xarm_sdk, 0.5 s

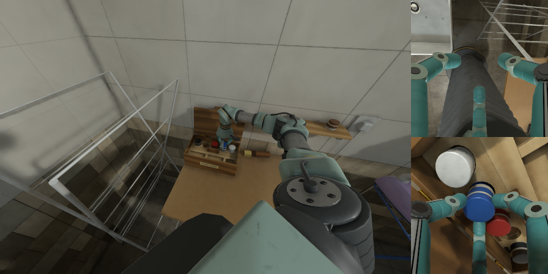R 496 -511 115, 5 -9 -99, 46 89 -5, 36, tips 0 -26 146, 22 13 146, -22 12 146. L 332 298 515, 26 0 -97, 91 -34 24, 55, tips 0 35 147, 30 -18 147, -31 -18 147. Base. Head -38 42. Camera 91 -52 719, 58 -46 -67, -61 -79 0
right.set_servo_cartesian([496.3, -510.8, 115.0, -176.9, 5.0, 153.0])
right.set_gripper_position(212)
right.move_thumb(0.0, -26.4, 146.2)
right.move_index(22.4, 13.0, 145.7)
right.move_middle(-21.8, 12.2, 146.3)
left.set_servo_cartesian([331.6, 298.5, 515.4, 166.0, -5.1, 70.6])
left.set_gripper_position(327)
left.move_thumb(0.0, 35.2, 146.7)
left.move_index(30.2, -18.1, 146.5)
left.move_middle(-30.7, -17.9, 146.7)
base.move(0.0, 0.0, 0.0)
head.move(-37.9, 42.1)

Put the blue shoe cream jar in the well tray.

right.set_servo_cartesian([496.0, -510.4, 104.8, -176.9, 5.1, 153.0])
right.set_gripper_position(125)
right.move_thumb(0.0, -15.6, 142.3)
right.move_index(11.4, 3.9, 140.8)
right.move_middle(-8.8, 4.3, 141.3)
left.set_servo_cartesian([331.4, 298.4, 515.5, 165.9, -5.0, 70.6])
left.set_gripper_position(329)
left.move_thumb(0.0, 35.3, 146.7)
left.move_index(30.0, -18.1, 146.5)
left.move_middle(-31.0, -18.1, 146.6)
